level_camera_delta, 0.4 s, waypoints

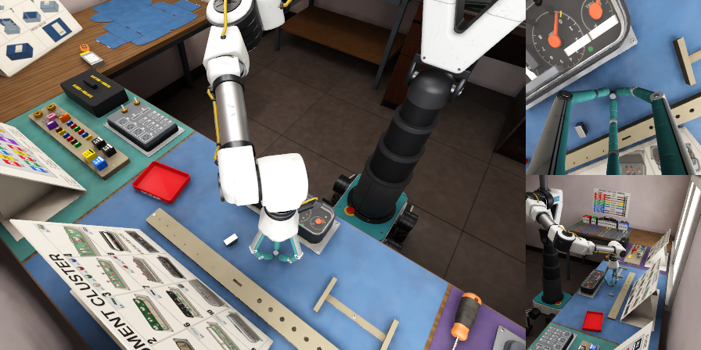R 32 672 291, 0 100 0, -13 0 -99, 16, tips 0 -15 199, 12 7 200, -13 7 200. Base. Camera 684, 0 79 62, 100 0 0

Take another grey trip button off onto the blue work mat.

R507418513500515500503t500499500i501501500m499501500 B500500500
